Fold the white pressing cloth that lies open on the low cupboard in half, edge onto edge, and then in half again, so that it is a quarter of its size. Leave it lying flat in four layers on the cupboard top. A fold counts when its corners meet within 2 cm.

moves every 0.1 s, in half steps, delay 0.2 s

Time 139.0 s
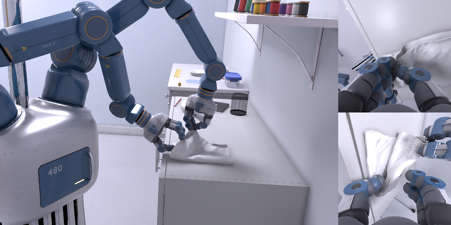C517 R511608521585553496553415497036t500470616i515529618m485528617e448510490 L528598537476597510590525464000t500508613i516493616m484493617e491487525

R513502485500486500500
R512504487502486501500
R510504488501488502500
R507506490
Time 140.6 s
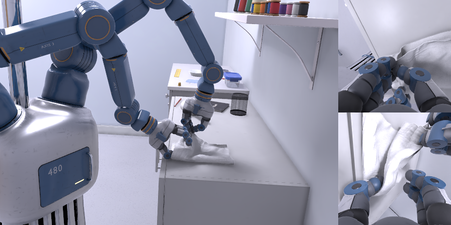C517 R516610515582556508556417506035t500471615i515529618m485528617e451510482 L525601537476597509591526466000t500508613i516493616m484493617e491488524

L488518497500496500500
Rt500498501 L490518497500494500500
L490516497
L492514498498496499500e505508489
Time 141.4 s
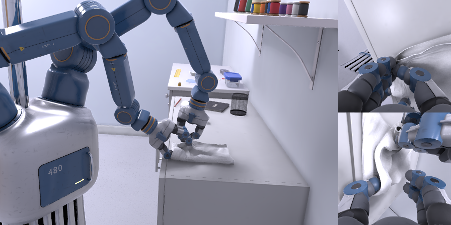C517 R516610515582556508556417506036t500470616i515529618m485528617e451510482 L521609536476597507592525471000t500508613i516493616m484493617e494491522

L496504501499498496500
L494512500498496491500
L494516500497496489500
L494516500497496489500
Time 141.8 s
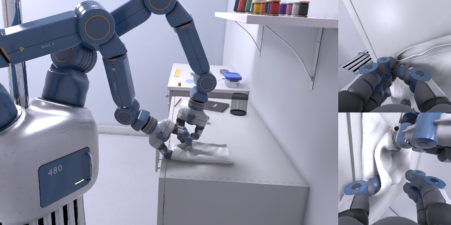C517 R516610515582556508556417506036t500470616i515529618m485528617e451510482 L521610536479598506594522473000t500508613i516493616m484493617e493491522

Rt500498500 L492516500497496489500
R501500498 L494516500497496489500
R501498496500502500500 L496512501496498491500
R503496497500504500500 L496506501498498493500
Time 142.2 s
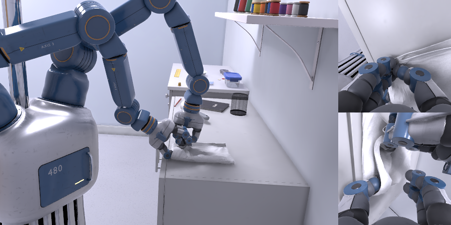C517 R516610515582556508556417506036t500470616i515529618m485528617e451510482 L519614536487599503596513475000t500508613i516493616m484493617e493490525

R504494495500506500500 L498502501
R502494492500506500500
R501496490501508498500t500501500 L500502500
R501498490501510498500
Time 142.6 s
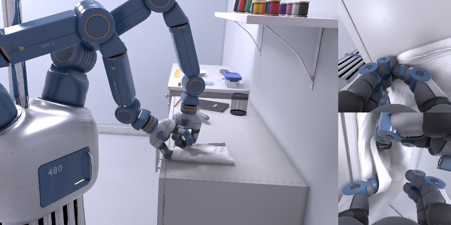C517 R516609513582556505556417503037t500468616i515529618m485528617e451509482 L519614536490600502597510476000t500508613i516493616m484493617e493490526

R501500490500510500500
R499500487498510499500t500501500
R500500485498510499500t500501500
R499500487500508500500t500501500
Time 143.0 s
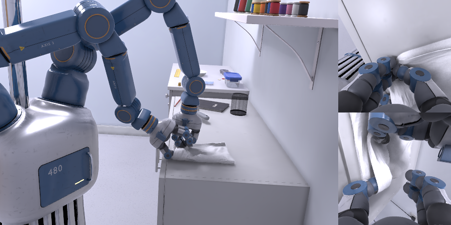C517 R516609511583556499556417499036t500469616i515529618m485528617e451510483 L519614536490599502597510476000t500508613i516493616m484493617e493490526

R500500492500506500500t500501500
R500500494500506500500
hold
R498500499
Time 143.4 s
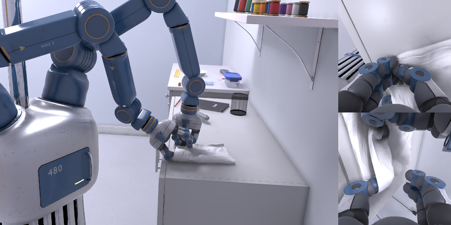C517 R516609509583556494556417496036t500470616i515529618m485528617e451510483 L519614536490599502597510476000t500508613i516493616m484493617e493490526

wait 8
Rt500499500
hold
R500500500
R500502500499500502500 L499496502499498496500
R499504502 L498494501498498493500
R499502502499500502500 L498494501499498496500
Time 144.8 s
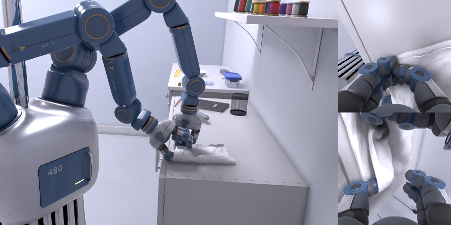C517 R516609509583556494556417496036t500470616i515529618m485528617e451510484 L519614536491600502597510476000t500508613i516493616m484493617e493489527

R499502502501500502500 L496496501499496496500
L496496499t500502501i500498501m501498500
L494498500500498500500t500507503i500493502m501494501
L492498500499496502500t500510503i500490501m501490501
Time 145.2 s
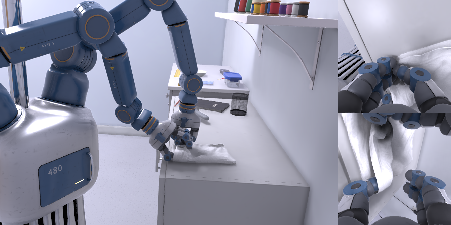C517 R516610509582557494557418496036t500470616i515529618m485528617e451510483 L518613537495600501597505478000t500508613i516493616m484493617e491488528

L492498500499496502500i500492501m500492501
L494498500501498502500t500509501i500491500m500491500
L494500500501498502500t500504501i500496501m500496501
L491500502t500507500i500493500m500493500
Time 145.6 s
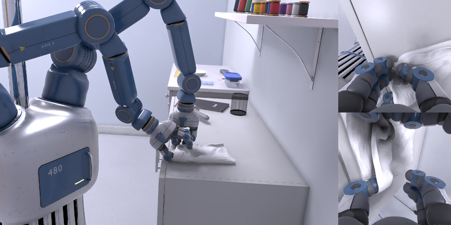C517 R516610509582557494557418496036t500470616i515529618m485528617e451510483 L517613537494600501598506481008t500516615i516486617m485486617e491487528

L489498501499498502500t500504500i500496500m500496500
R499500502 L487498501499498502500t500507500i500493500m500493500
L484498500501498502500t500506500
L483498501t500504500
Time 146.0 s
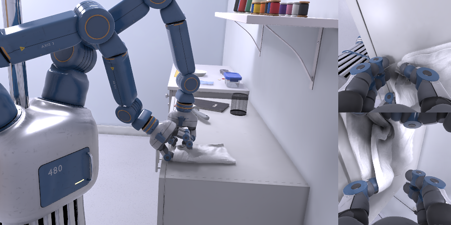C517 R516610509582557494557418496036t500470616i515529618m485528617e451510483 L515613537492600501598508482020t500522616i516480617m485480617e491487528

L483498501499500502500
Rt500500501 L481498501499500502500
L483496501t500499500
L483490501
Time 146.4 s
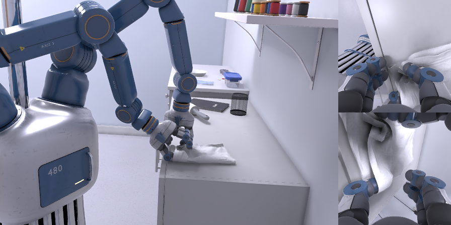C517 R516610509582557494557418496036t500470616i515529618m485528617e451510483 L511612537491600501598509483029t500527616i516476617m485476617e490486528

Rt500499500 L484482500
L486472498501500498500e478476490
L490468497499500496500e475472487
L492470498e477476492
